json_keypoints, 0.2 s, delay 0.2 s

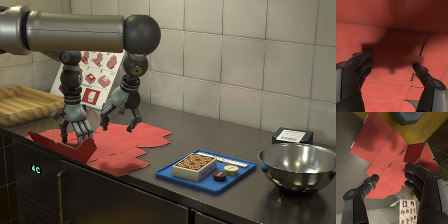R 529 -178 133, 5 41 -91, -68 68 27, 60, tips 0 -40 145, 23 38 146, 0 38 146, -23 38 147. L 532 54 19, -1 -1 -100, 2 100 -1, 95, tips 0 58 145, 23 -54 146, 0 -55 146, -23 -58 146. Base. Camera -558 -1325 632, 73 63 -28, 65 -76 0
{"right": {"points": [523.2, -227.2, 242.1, 556.5, -205.1, 122.1, 502.2, -150.5, 143.7], "thumb": [0.0, -39.6, 144.7], "index": [23.0, 37.9, 146.4], "middle": [0.0, 38.1, 146.5], "ring": [-23.0, 37.6, 146.6]}, "left": {"points": [532.8, 54.6, 139.2, 533.2, 111.5, 18.9, 531.0, -3.7, 19.6], "thumb": [0.0, 58.2, 144.7], "index": [23.0, -54.5, 146.2], "middle": [0.0, -54.7, 146.0], "ring": [-23.0, -58.0, 146.0]}, "base": [0.0, 0.0, 0.000]}

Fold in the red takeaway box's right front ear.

{"right": {"points": [564.5, -254.7, 226.8, 583.5, -228.1, 103.4, 545.4, -160.6, 142.7], "thumb": [0.0, -43.2, 144.7], "index": [23.0, 41.7, 146.4], "middle": [0.0, 41.6, 146.5], "ring": [-23.0, 41.6, 146.6]}, "left": {"points": [532.4, 53.9, 129.5, 533.0, 112.1, 10.1, 531.3, -1.7, 8.9], "thumb": [0.0, 57.2, 145.4], "index": [23.0, -58.6, 147.1], "middle": [0.0, -54.0, 146.4], "ring": [-23.0, -55.0, 147.0]}, "base": [-0.1, 0.0, 0.000]}
